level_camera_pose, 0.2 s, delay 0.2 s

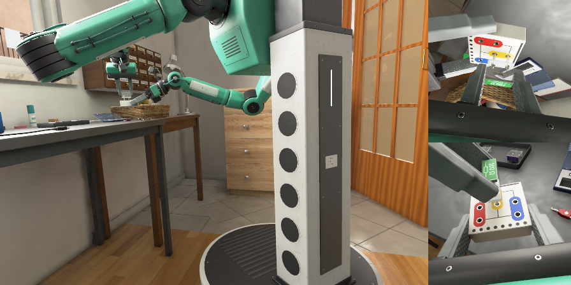R -352 -37 1068, -88 43 -21, -23 0 97, 69. L -377 -86 1055, -12 84 53, -97 0 -23, 35. Camera 806, -1 15 99, 100 5 0
R412491517412543479477500597069 L406478514488584553403500477035

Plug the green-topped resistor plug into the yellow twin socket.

R412491517412543480477500597059 L406480513487584552403499477025
